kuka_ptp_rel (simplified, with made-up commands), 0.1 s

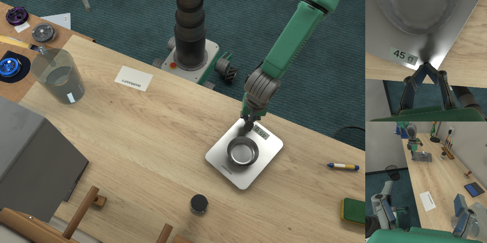R joints 134 42 71 119 126 27 1, 435 -26 310, 26 81 -52, 93 -35 -7, 116. L joints 149 38 -1 104 136 47 33, 461 486 38, 0 0 -100, 38 -93 0, 0. Torso joints 270. Camera 940 540 991, -35 -23 -91, -50 87 -3

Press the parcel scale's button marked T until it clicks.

; hold
